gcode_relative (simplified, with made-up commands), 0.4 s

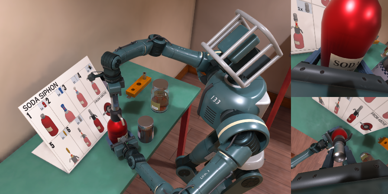R 525 -32 1114, 0 0 -100, 22 -97 0, 32. L 531 -41 880, 45 -88 -17, -89 -46 0, 93. Base. Camera 425 846 1914, -3 -75 -66, -100 4 0

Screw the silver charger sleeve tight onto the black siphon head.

T1 G91 G1 X-0.3 Y0.4 Z0.0 A0.0 B0.1 C-34.0 S19.5
T2 G91 G1 X0.0 Y0.0 Z0.0 A0.0 B0.0 C0.0 S76.0
